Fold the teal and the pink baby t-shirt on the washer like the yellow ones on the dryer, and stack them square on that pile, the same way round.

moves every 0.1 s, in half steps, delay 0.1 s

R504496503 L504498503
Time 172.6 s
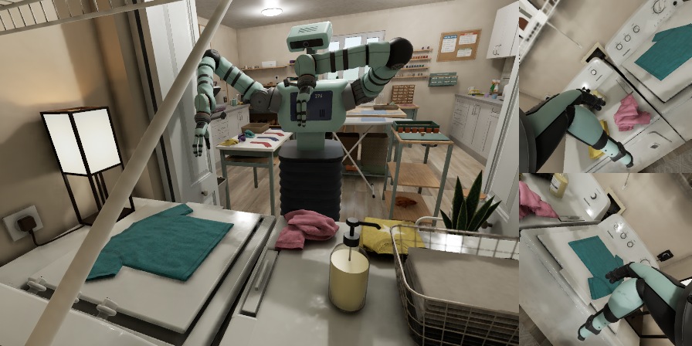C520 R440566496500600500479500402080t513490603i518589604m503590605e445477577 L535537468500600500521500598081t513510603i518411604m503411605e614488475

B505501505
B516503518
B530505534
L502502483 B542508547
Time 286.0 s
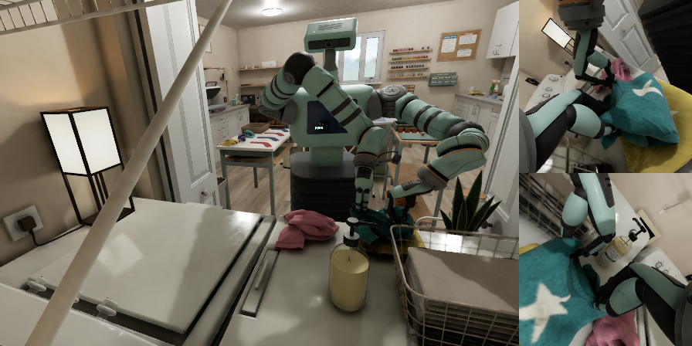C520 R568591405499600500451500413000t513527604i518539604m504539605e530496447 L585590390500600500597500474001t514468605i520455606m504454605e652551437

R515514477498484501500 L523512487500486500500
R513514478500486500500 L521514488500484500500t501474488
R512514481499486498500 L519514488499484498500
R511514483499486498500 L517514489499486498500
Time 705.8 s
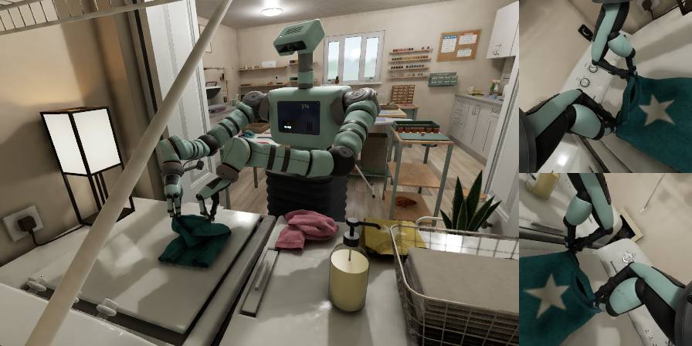C520 R436589405497599486512486402000t513528605i518539604m504537604e443563505 L460589399493599487576514564000t512468605i518458605m504466602e555560423

R495532471493500502500 L495532471
R495530475 L496530473497500503500
R496528479496502502500 L496530479497500503500
R497526482 L498528483496500502500
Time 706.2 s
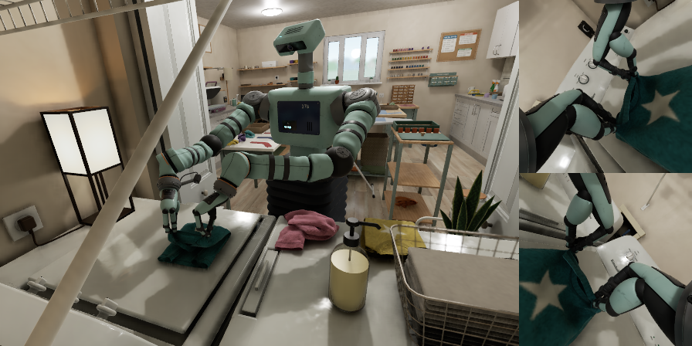C520 R434597398496598483512483402000t513528605i518539604m504537604e448562499 L459597391491598484575517564000t512468605i518458605m504466602e554561424

R497522487497500500500 L499522486
R500516490497500500500 L499518489
R501508496 L501508496499500502500
L502500501
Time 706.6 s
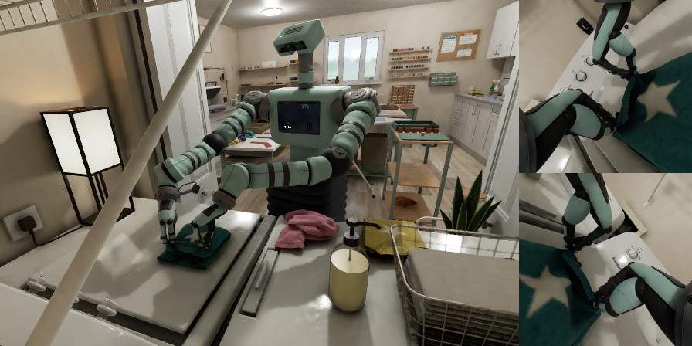C520 R433603394496598481512481402000t513528605i518539604m504537605e452560495 L458603388491598483575518563000t512468605i518458605m504466602e552562426

R502496504
hold
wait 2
R503496505
L500496503
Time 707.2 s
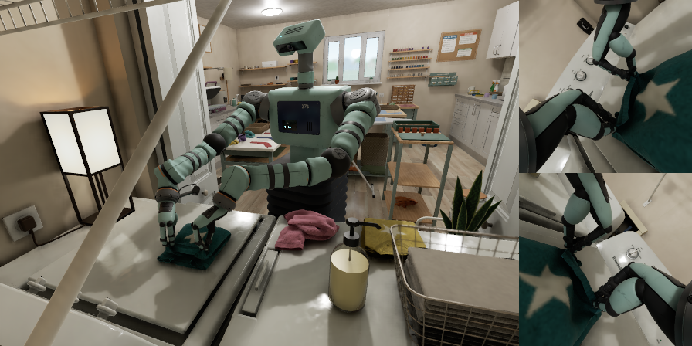C520 R433604394495598480512481402000t513528605i518539604m504537605e452560494 L457603388490598482575519563000t512468605i518458605m504466602e552562426

hold
hold
hold
R502498501493500502500t502523491i497487493m500496497 L503500497495500503500t503478491i498515493m500499500
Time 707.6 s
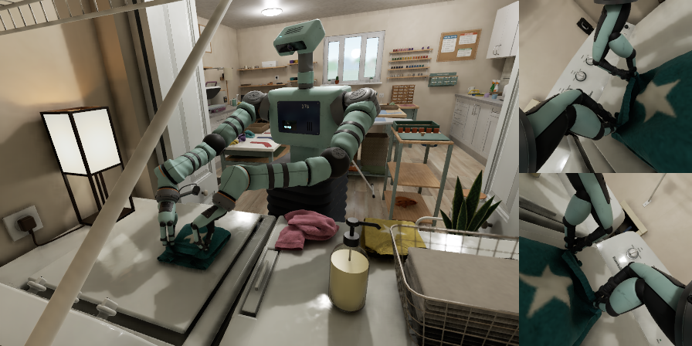C520 R433603394495598480512481402000t513528605i518539604m504537605e452560495 L457603388490598482575519563000t512468605i518458605m504466602e552562426

R501500496487500503500t501510496i499502499m500508500 L502502494488500506500t501492496i499501498m500490502
R499500494485498503500t500494500i500517502m500518502 L501502493487498507500t500510500i500485500m500474505e503502500
R499500494485498503500t499488500i500520501m501524502 L501502493488498508500t500517500i500481500m500474504
R499500494485500503500t499485501i499521500m501517500 L502502491487500507500t501519500i500480499m500486500
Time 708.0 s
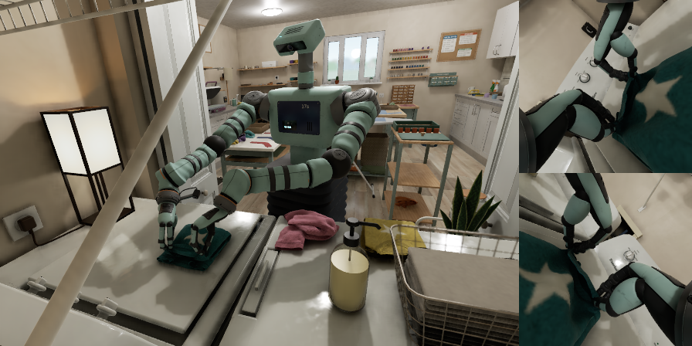C520 R432604392494596472513473405008t513528604i518548605m503549606e452562496 L457604386486596474574527562008t512470604i518451605m503449606e553563426

R501500493485500503500t499491500i499511499m501510499 L502500491487500507500t500510500i500490500m500493499
R501498493485500503500t500496500 L502498491487500507500i500497500
R499498494485500503500t500499500 L502498491487500507500
R498498493486500504500 L502500491488500508500i500501500
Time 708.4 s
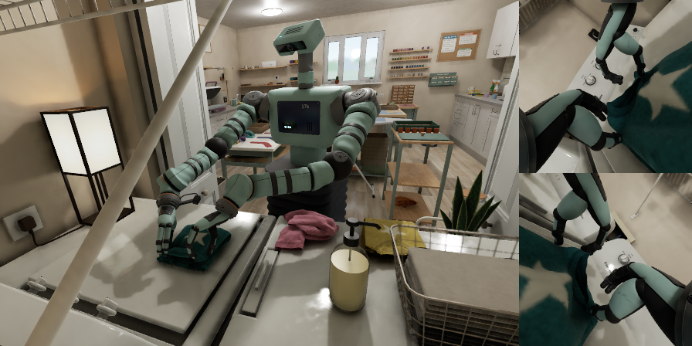C520 R432605389492592461514462408034t512516604i517563605m504562605e453565496 L456605383481592465572537559034t512484604i518437605m503438605e555565426

R499498492486500504500 L500498490488500508500
R499496492485500503500 L500498490487500507500
R499496494485500503500 L499498492487500507500
R499496494485500503500 L500498490487500507500
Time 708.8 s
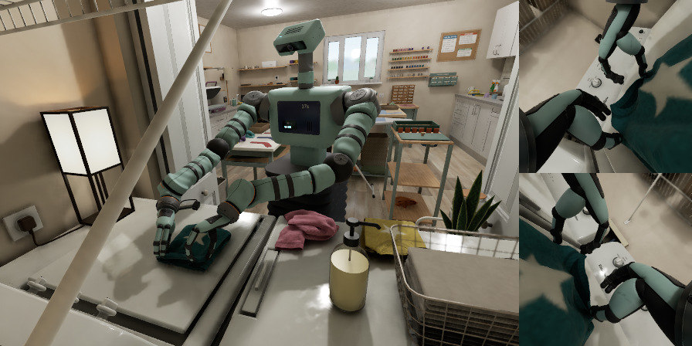C520 R431605387490587451515453413034t512516604i517563605m504563605e455565495 L456605380476587457570546555034t512484604i518437605m503438605e555567427

R499498494487500503500 L502498491488500506500
R501498498493500502500 L503498497493500505500
hold
hold
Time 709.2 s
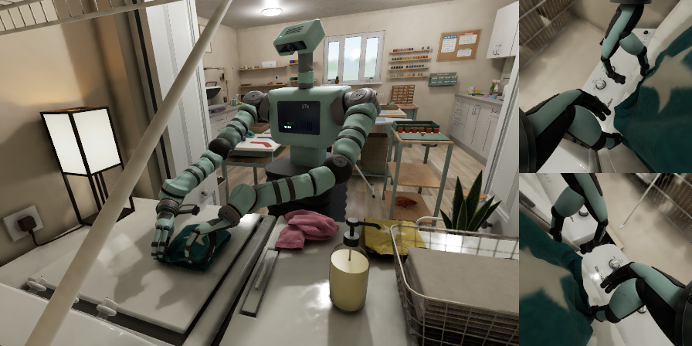C520 R430605385488583445516447417034t512516604i517563605m504563605e458565493 L456605378473583451568552552034t512484604i518437605m503438605e555568428

hold
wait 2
R503492505
hold
hold
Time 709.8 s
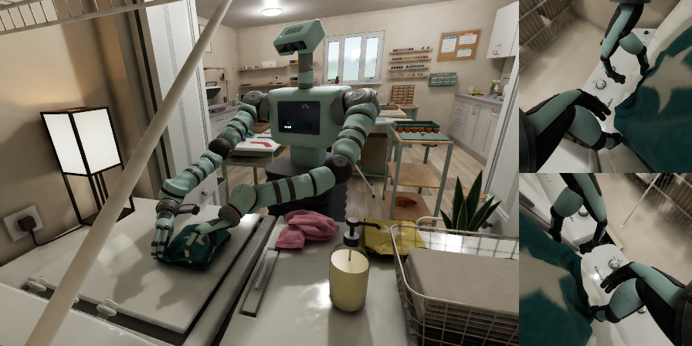C520 R430605385488583445516447417034t512516604i517563605m504563605e458565493 L456605378473583451568553552034t512484604i518437605m503438605e556568428

hold
R501484506503502500500t500494500i500506500m499506500 L503486503501502498500t500505500i500494500m500494500
R501474506506502499500t500493500i500507500m499507500 L504474501504502495500t500507500i500493500m500492500
R501468508507500498500 L506468502508502493500
